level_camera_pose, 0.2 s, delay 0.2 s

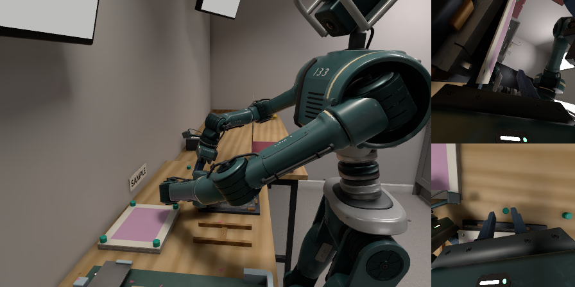R -74 407 963, -35 93 -5, -14 0 99, 33. L 38 407 868, 83 16 53, 3 -97 24, 62. Base. Camera 482, 0 28 96, 100 0 0
R482602491465593495486500599033 L509602467583516553503403524062 B500500500

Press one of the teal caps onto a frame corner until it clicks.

R481613491464593495487500599033 L509602460583517553503404526062
